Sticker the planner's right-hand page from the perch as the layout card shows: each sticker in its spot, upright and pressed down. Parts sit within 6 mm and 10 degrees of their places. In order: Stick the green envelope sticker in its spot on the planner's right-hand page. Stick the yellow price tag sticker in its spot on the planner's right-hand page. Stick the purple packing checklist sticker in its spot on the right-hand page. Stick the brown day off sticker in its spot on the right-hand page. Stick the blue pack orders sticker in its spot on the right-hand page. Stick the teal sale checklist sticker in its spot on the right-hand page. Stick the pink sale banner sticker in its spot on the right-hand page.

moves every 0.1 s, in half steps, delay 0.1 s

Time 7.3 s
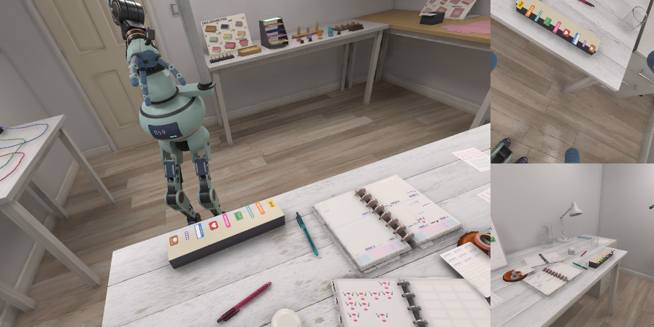C538 R425558421526573436407502464142t500418647i571541647m429541647e374465526

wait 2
B500503500
B501506500
B502509500
B502511500
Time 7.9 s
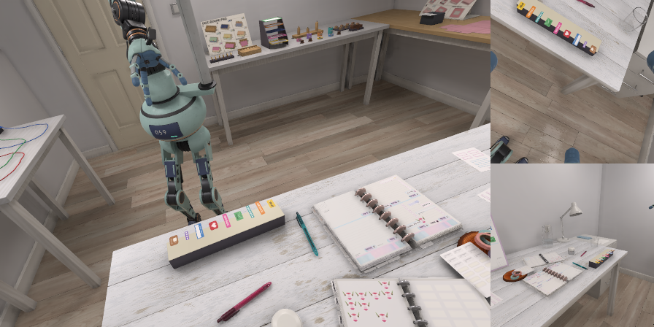C538 R426558421527573436407502464142t500418647i571541647m429541647e375465526

B502513500
B502516500
B503519500
B503522500
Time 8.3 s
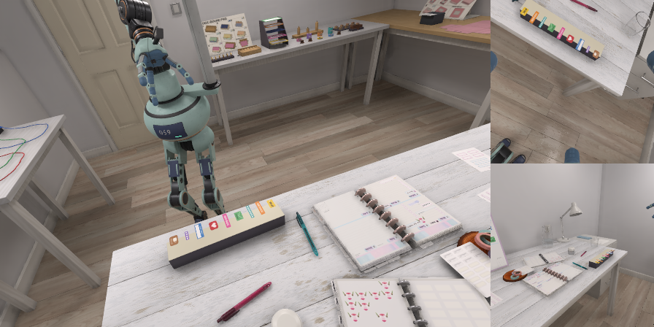C538 R432558420527573436407502464142t500418647i571541647m429541647e381465524

B503523500
B504525500
B505528499
B505530499
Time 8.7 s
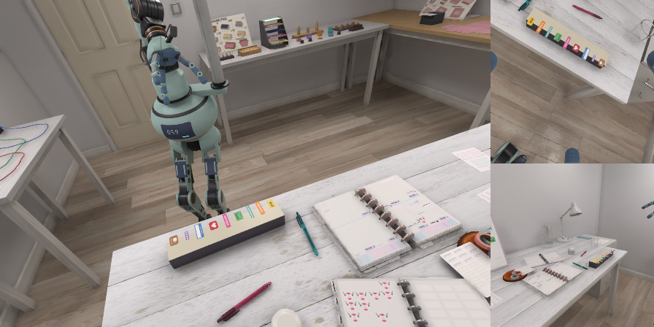C538 R443558418527572436407502464142t500418647i571541647m429541647e391465522

B504531500
B504532500
B505534500
B506536500
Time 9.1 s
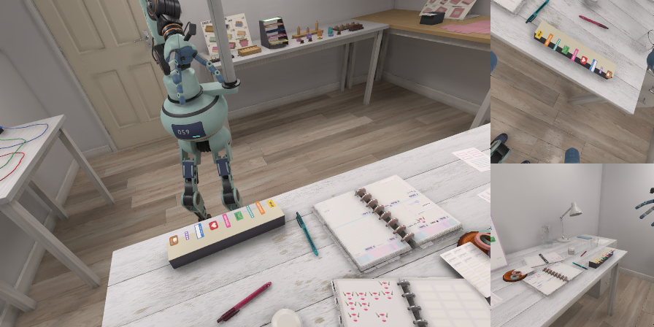C538 R456558415526573436407502464142t500418647i571541647m429541647e404465520

B506537500
B506538500
B506539500
B506539499
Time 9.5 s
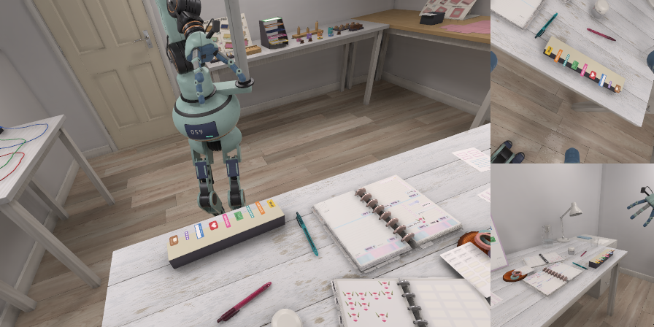C538 R473558411526573436407502464142t500418647i571541647m429541647e420465516

B506539499
B506539500
B506539500
B506539500
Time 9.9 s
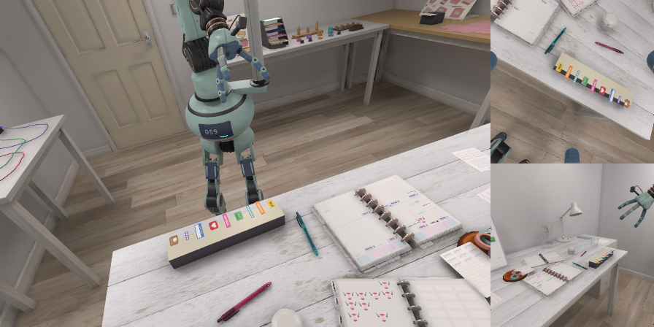C538 R490558408526573436407502464142t500418647i571541647m429541647e437465513

B506539500
B505538500
B505538500
B506537499
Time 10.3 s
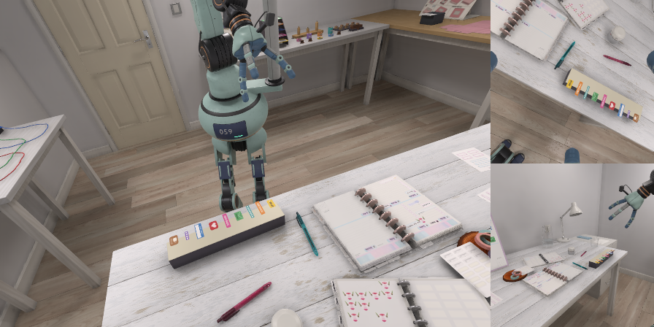C538 R507558404526573436407502464142t500418647i571541647m429541647e454465509

B506536499
B505535500
B505533500
B505531500
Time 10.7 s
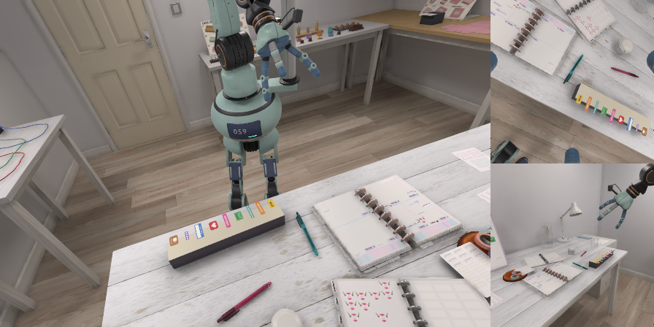C538 R522558401526573436407502464142t500418647i571541647m429541647e470465506

B504529500
B504527500
B504526500
B504524500
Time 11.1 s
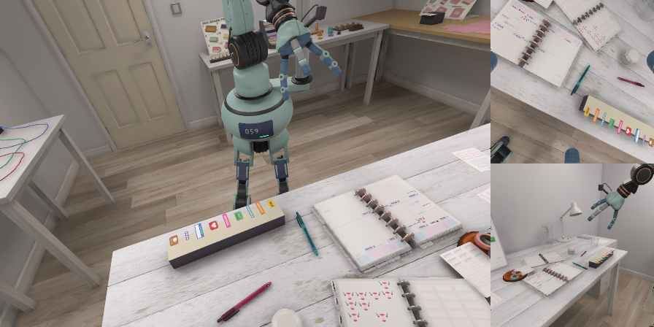C538 R534558398526573436407502464142t500418647i571541647m429541647e483465503

B503521500
B503518500
B502516500
B502513499
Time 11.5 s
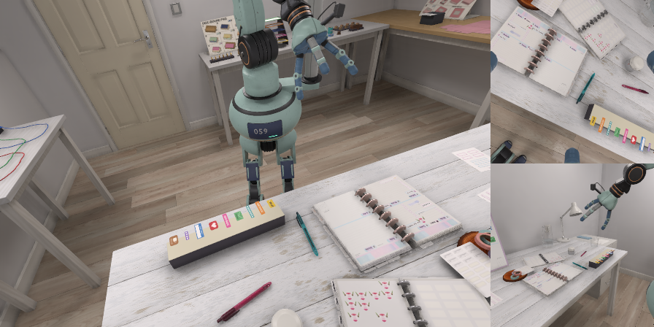C538 R543558396526573436407502464142t500418647i571541647m429541647e492465501

B502511499
B501509500
B501506501
hold
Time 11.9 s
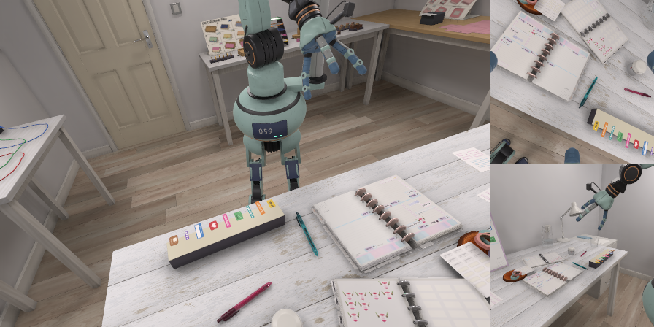C538 R548558395526573436407502464142t500418647i571541647m429541647e497465500

hold
hold
hold
hold
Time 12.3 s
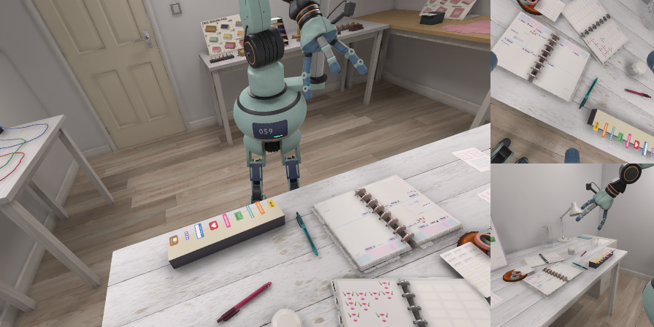C538 R548558395526573436407502464142t500418647i571541647m429541647e498465500

Rt500502499i498499499m492505495
Rt500510503i488493504m483510489
Rt500529507i480489505m482510488
Rt500529506i480489504m483510486
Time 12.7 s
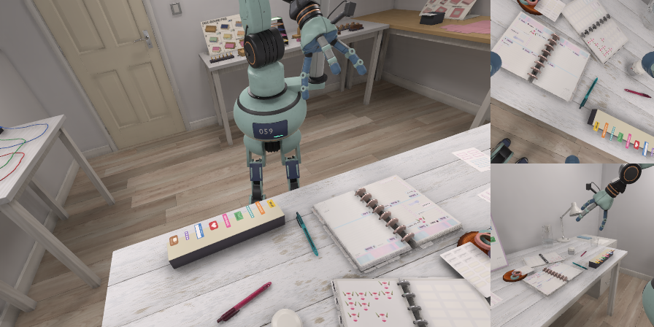C538 R548558395526573436407502464142t500425648i564537649m418547640e498465500

Rt500529503i480489502m487508488
Rt500529500i480488501
Rt500529497i481489499
Rt500525495i481489497
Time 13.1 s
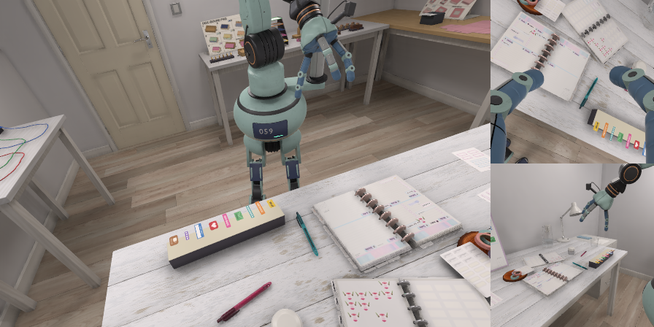C538 R548558395526573436407502464111t500465653i539522652m403556627e498465500

Rt500517495i484491496m499500499
Rt500511495i488493496
Rt500505497
Rt500501499
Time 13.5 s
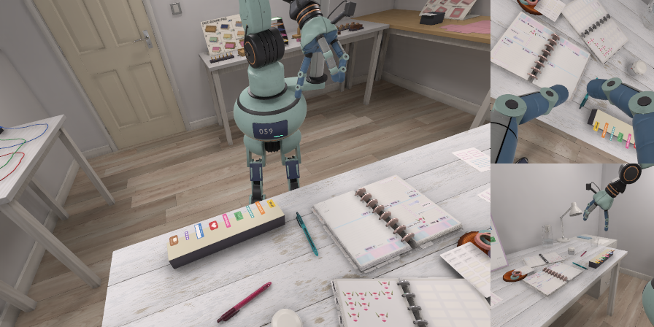C538 R548558395526573436407502464082t500488647i520512648m403556628e498465500

R497502497
R482510488499498506500
R462520475495496513500
R441534460494496519500
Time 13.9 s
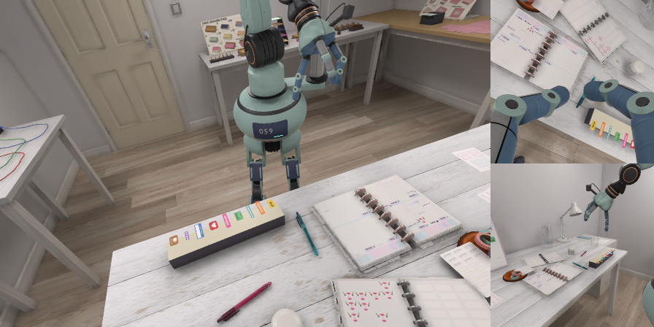C538 R545559393525573436407499463080t500488646i518511647m404556628e499465499

R423542450494494525500
R412546442494490527500
R407546439494490527500
R403546440494488525500
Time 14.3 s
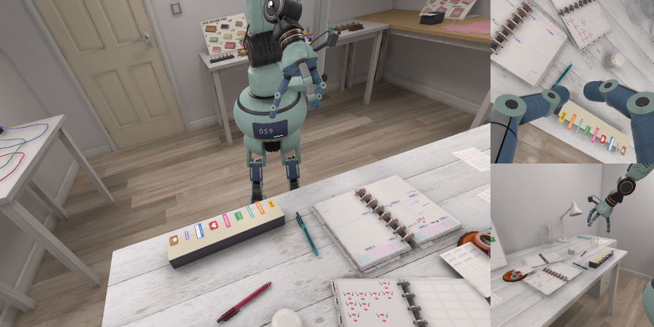C538 R529569382516574434411481458080t500488646i518511647m403555628e506464489

R403544440494486525500
R403546438494486525500
R405544438493486523500
R405546440493482523500
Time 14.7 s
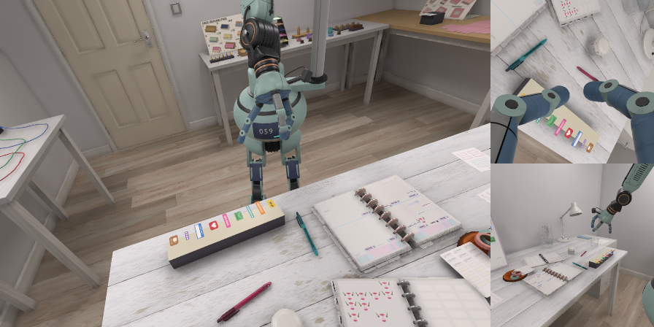C538 R509580369510574433421465450080t500488646i518511647m403555628e508466469

R406550443491480523500
R412556452491478521500
R416562463494476519500
R425570479494474517500
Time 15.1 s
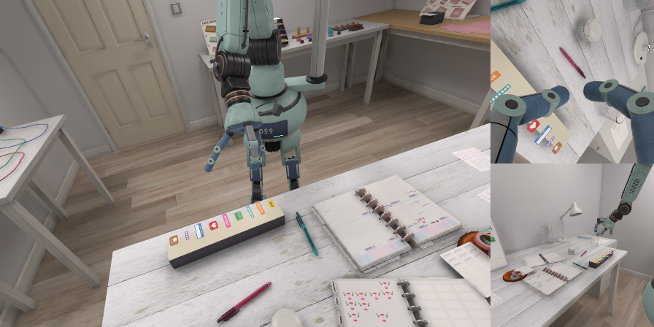C538 R489592358510572431437451440080t500488646i518511647m403555628e500473449

R436574494495474515500
R449576509495474513500
R460578522496474509500
R468578532499478506500
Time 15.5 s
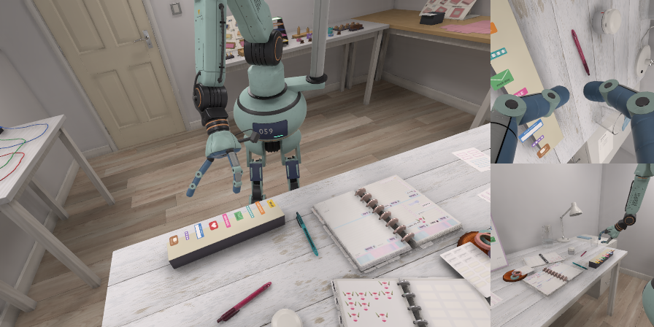C538 R476609358516571431456443431080t500488646i518511647m403555628e488484435

R477574538499480504500
R486558534500484502500
R492540527500490500500
R495520515
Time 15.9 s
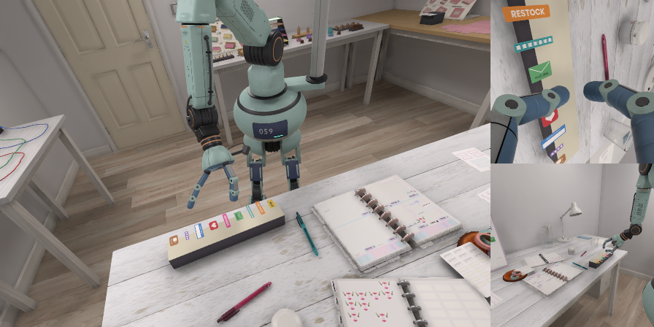C538 R472623366524571433467441426080t500488646i518511647m403555628e476495427

R499508504
hold
hold
R498538508
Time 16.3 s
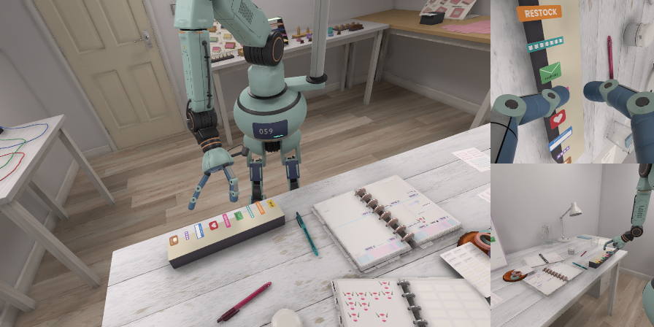C538 R471625367525571434468441426080t500488646i518511647m403555628e474497426

R497574516500498500500
R497572512
R500546502
R503524495
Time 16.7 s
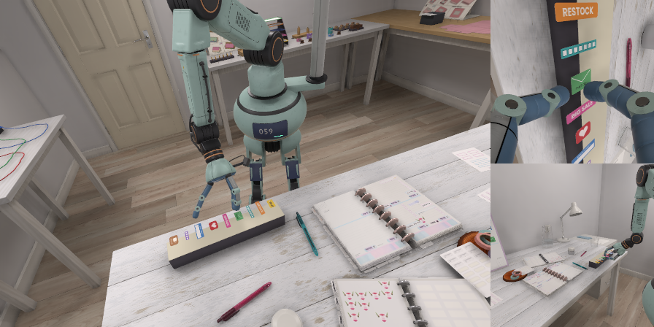C538 R471638369526571434469441425080t500488646i518511647m403555628e469507421

R505510487
R505502485
R507498485
R504492491
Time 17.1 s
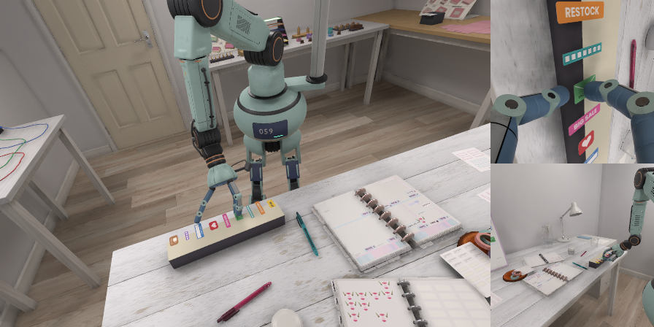C538 R472640366525571434469441425080t500488646i518511647m403555628e469510419

R501486496
R500482500
R500478500
R500472498
